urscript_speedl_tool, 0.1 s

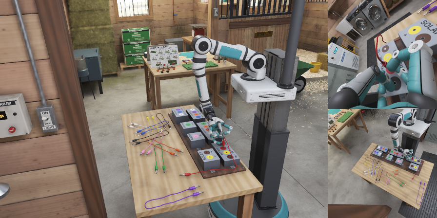R 308 786 1234, 28 44 -85, -16 90 41, 48, tips 0 29 100, 26 -8 108, 20 27 146, -20 28 147, -26 -9 108. Base. Camera 891, -2 42 91, 100 5 0

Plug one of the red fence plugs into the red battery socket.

speedl(in_tool([0.001, -0.019, -0.009, -0.56, -0.21, -0.36]), a=5)
rq_move(177)
set_thumb([0.000, 0.000, 0.000])
set_index([0.000, 0.000, 0.000])
set_middle([0.000, 0.000, 0.000])
set_ring([0.000, 0.000, 0.000])
set_little([0.000, 0.000, 0.000])
set_base([0.000, 0.000, 0.00])
